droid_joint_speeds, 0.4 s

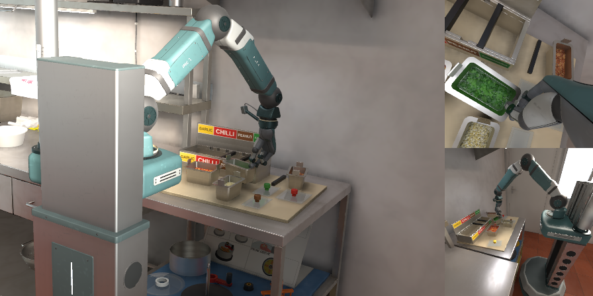R joints 13 43 92 46 6, 551 -98 904, -58 20 -79, 75 -27 -61, 0, tips 36 55 116, 21 46 119, 5 40 64. Torso joints 656. Base. Camera -958 -843 1395, 84 48 -25, 51 -86 5

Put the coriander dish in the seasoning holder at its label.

[-0.02, -0.38, 0.36, 0.09, 1.23, 1.00, 0.000, 0.000, 0.000, 0.000, 0.000, 0.000, 0.000, 0.000, 0.000, 0.000, 0.000, 0.000, 0.000]
